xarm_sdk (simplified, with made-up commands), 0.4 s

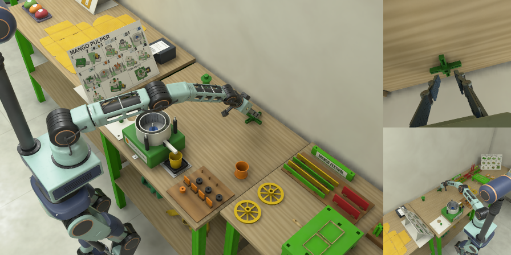R 873 -168 837, 64 0 -77, 0 100 0, 44. Base. Camera -288 -1111 2264, 44 53 -72, 77 -64 0
arm.set_servo_cartesian([872.9, -168.4, 836.8, -179.9, 39.9, 180.0])
arm.set_gripper_position(270)
base.move(0.0, 0.0, 0.0)

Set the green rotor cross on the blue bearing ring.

arm.set_servo_cartesian([872.8, -168.5, 835.1, -179.8, 39.8, 179.6])
base.move(-0.1, 0.1, 0.0)
